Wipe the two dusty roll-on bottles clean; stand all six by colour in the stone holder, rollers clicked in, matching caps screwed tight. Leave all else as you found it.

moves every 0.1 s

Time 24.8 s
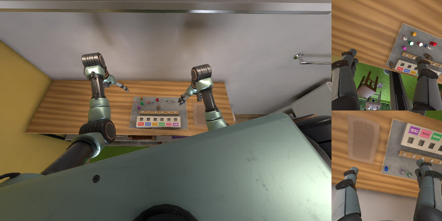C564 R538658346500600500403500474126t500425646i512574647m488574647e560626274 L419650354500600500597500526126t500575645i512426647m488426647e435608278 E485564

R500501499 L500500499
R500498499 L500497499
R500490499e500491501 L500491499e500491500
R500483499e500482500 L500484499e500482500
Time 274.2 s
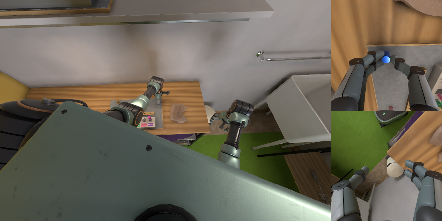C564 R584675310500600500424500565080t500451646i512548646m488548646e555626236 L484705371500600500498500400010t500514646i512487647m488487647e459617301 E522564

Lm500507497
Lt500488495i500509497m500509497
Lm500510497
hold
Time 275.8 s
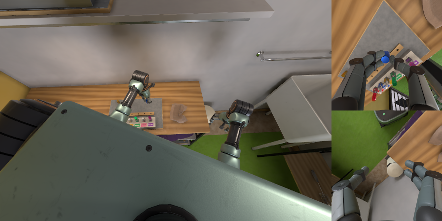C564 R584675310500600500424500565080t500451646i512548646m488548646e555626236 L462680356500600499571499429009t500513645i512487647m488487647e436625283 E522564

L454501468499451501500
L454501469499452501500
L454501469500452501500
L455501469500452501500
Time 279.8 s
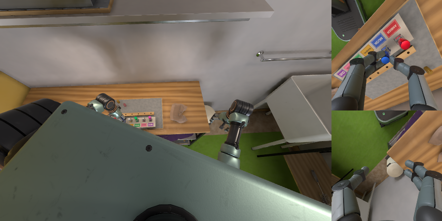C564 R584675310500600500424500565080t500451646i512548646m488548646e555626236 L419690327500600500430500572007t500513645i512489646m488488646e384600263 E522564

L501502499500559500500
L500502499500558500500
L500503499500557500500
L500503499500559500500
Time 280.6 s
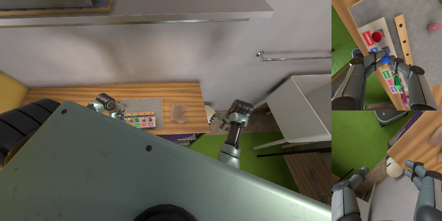C564 R584675310500600500424500565080t500451646i512548646m488548646e555626236 L420690327500600500535500594007t500513645i512489646m488488646e384601263 E522564

Lt500482491i500512495m500516493
Lt500492497i500506498m500507497
L500502499500499500500t500501500i500499500m500499500
L500502499500495500500t500502500i500498500m500498500
L499502499500475500500t500502500i500497500m500497500
L499502499500453500500t500503500i500496500m500496500
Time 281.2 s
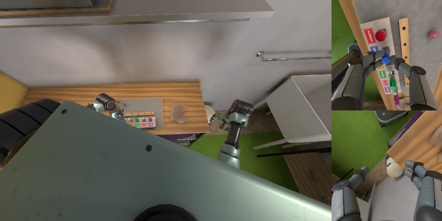C564 R584675310500600500424500565080t500451646i512548646m488548646e555626236 L419690327500600500511500599013t500516646i512486646m488485647e385601263 E522564

L499501499500443500500t500507500i500492500m500493500
L500501499500442500500
L500501499500442500500m500496500
L500501499500441500500
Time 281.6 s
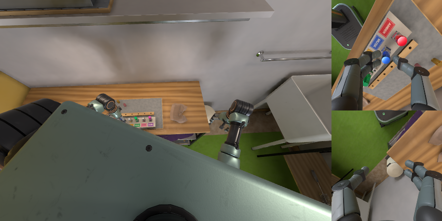C564 R584675310500600500424500565080t500451646i512548646m488548646e555626236 L419690327500600500432500574026t500522646i512479646m488479647e384600263 E522564

L499500499500442500500
L500500499500441500500
L500500498500441500500
L500500498500442500500
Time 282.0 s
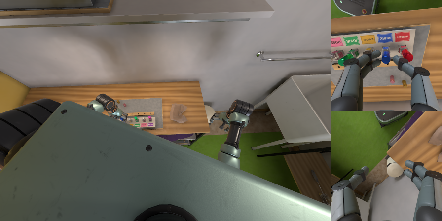C564 R584675310500600500424500565080t500451646i512548646m488548646e555626236 L419690326500600500400500496027t500522646i512479646m488479647e384600263 E522564

L500500499500441500500
L501501499500443500500
L501501499500442500500
L501501499500441500500
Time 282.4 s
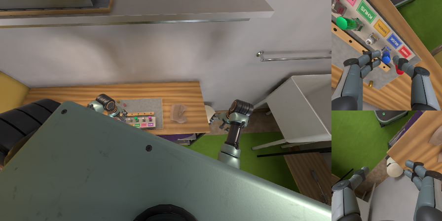C564 R584675310500600500424500565080t500451646i512548646m488548646e555626236 L419690326500600500437500422027t500522646i512479646m488479647e384600262 E522564

L501500499500441500500
L501500499500443500500
L501500499500441500500
L501501500500442499500
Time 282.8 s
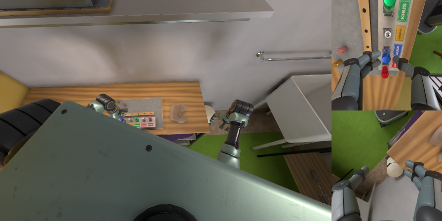C564 R584675310500600500424500565080t500451646i512548646m488548646e555626236 L419690326500600500506500400027t500522646i512479646m488479647e384600263 E522564

L501501500500442500500
L500501500500441500500
L500500499500441500500
L500500499500442500500
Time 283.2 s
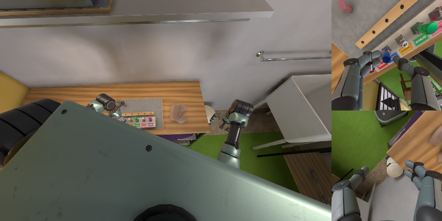C564 R584675310500600500424500565080t500451646i512548646m488548646e555626236 L420690326500600500585500448027t500522646i512479646m488479647e384600263 E522564

L501501500500442500500
L501501500500441500500
L500500500500443500500
L500500500500442500500
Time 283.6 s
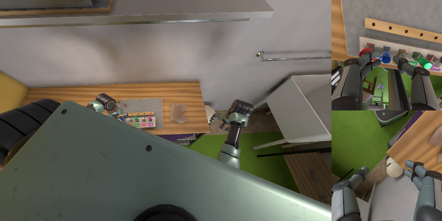C564 R584675310500600500424500565080t500451646i512548646m488548646e555626236 L420690327500600500595500530027t500522646i512479646m488479647e384600263 E522564

L500501500500443500500
L500501499500461500500
hold
L500500499500497500500
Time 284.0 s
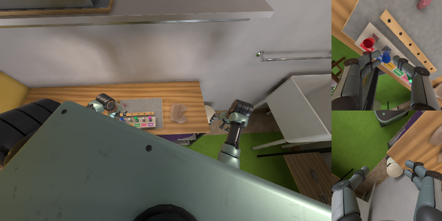C564 R584675310500600500424500565080t500451646i512548646m488548646e555626236 L420690327500600500572500569027t500522646i512479646m488479647e384600263 E522564

hold
L500501500
Lt500497500i500501501m500502500
Lt500495500i500504501m500505500
Lt500495500
L500501499500501500500t500495500i500506500m500505500
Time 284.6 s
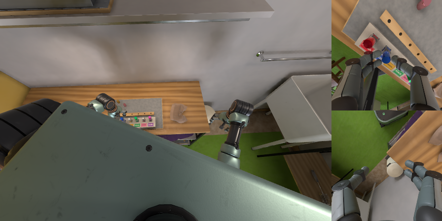C564 R584675310500600500424500565080t500451646i512548646m488548646e555626236 L420690327500600500572500569021t500519646i512480647m488481647e384600263 E522564

L500501499500503500500t500495500i500506500m500505500
L501501499500520500500t500495500i500506500m500505500
L501501499500543500500t500495500i500506500m500505500
L500501499501556500500t500499500i500502500m500501500
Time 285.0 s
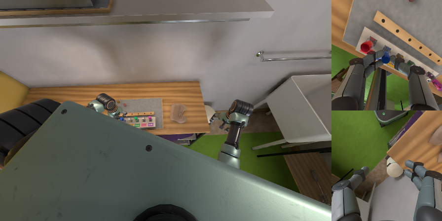C564 R584675310500600500424500565080t500451646i512548646m488548646e555626236 L420690327500600500590500544011t500515646i512487647m488486647e384600263 E522564

L500501499501559500500t500492497i500506498m500505498
L500501498500558501500t500484492i500511494m500511495
L500501499500558501500t500478488i500517492m500517492
L500501499500558500500
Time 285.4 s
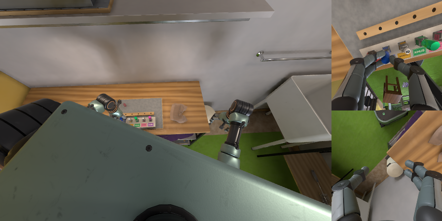C564 R584675310500600500424500565080t500451646i512548646m488548646e555626236 L420690326500600500592500461008t500513645i512489646m488487647e385601262 E522564

L500500499500558500500t500480490m500517492
L500500499500559500500i500514494
L500501499500558500500m500518492
L500501499500557500500
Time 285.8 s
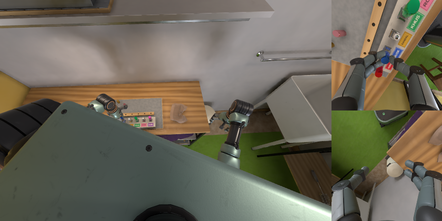C564 R584675310500600500424500565080t500451646i512548646m488548646e555626236 L420690326500600500531500405007t500512645i512489646m488487646e384600262 E522564

L500501499500559500500
L500501499500558500500
L499501499500558500500
L499501500500558500500
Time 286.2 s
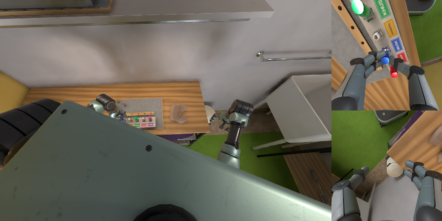C564 R584675310500600500424500565080t500451646i512548646m488548646e555626236 L419690326500600500449500414007t500512645i512489646m488487646e384600262 E522564

L500501500500559500500
L500501500500557500500
L500500500500558500500
L500500500500559501500
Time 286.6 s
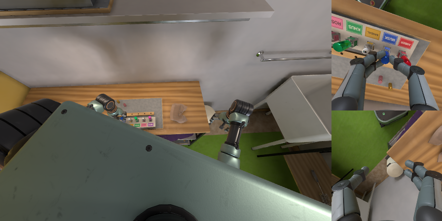C564 R584675310500600500424500565080t500451646i512548646m488548646e555626236 L419690326501600500402501482007t500512645i512489646m488487646e384600263 E522564

L500501500500558501500
L500501500500559500500
L500501499500557500500
L500501499500557500500
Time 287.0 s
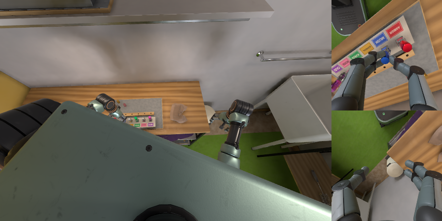C564 R584675310500600500424500565080t500451646i512548646m488548646e555626236 L419690327500600500415500553007t500512645i512489646m488487646e384600263 E522564

L501501499500559500500
L501501500501559500500
L501501500501558500500
L500501500500558500500
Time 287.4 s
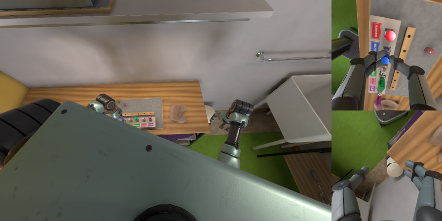C564 R584675310500600500424500565080t500451646i512548646m488548646e555626236 L420690327500600500495500600007t500512645i512489646m488487646e385601263 E522564

L500501499500544500500
L500500499500520500500
hold
hold
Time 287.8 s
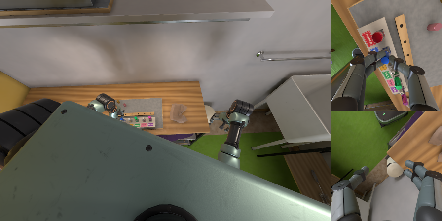C564 R584675310500600500424500565080t500451646i512548646m488548646e555626236 L419690327500600499535500594007t500512645i512489646m488487646e385601263 E522564

L501501500t500482491i500513495
Lt500491497i500506498m500509497
Lt500501500i500499500m500500501
Lt500501500i500498500m500498500
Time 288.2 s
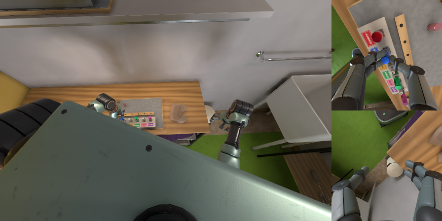C564 R584675310500600500424500565080t500451646i512548646m488548646e555626236 L420690327500600500534500594009t500513645i512489646m488486647e385601263 E522564

L500501499501496500500t500502500i500497500m500497500
L500501499501476500500t500503499i500496499m500496499
L499500499500455500500t500507500i500492500m500493500
L499500499500445500500t500507500i500491500m500494500
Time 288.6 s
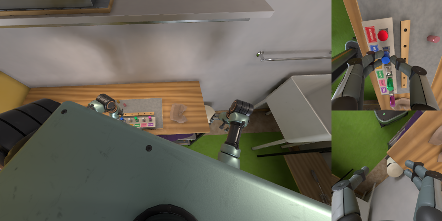C564 R584675310500600500424500565080t500451646i512548646m488548646e555626236 L420690327500600500512500599015t500516645i512486646m488483647e384600263 E522564

L500501499500442500500i500494501m500497500
L500501499500441500500t500502500
L500500499500442500500
L500500499500442500500
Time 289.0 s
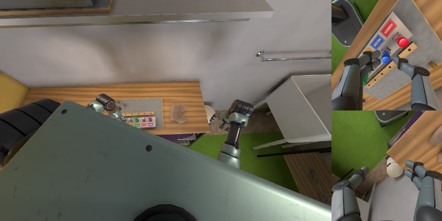C564 R584675310500600500424500565080t500451646i512548646m488548646e555626236 L419690327500600500433500574026t500522645i512478647m488479647e384600263 E522564

L500501499500443500500i500501500
L500501499500442500500
L500500499500441499500
L500500499500441499500
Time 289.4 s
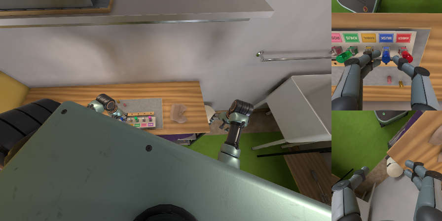C564 R584675310500600500424500565080t500451646i512548646m488548646e555626236 L419690327500600500400500499026t500522645i512479647m488479647e384600263 E522564

L500501499500442500500
L501501499500453500500
L501500499500475500500
hold
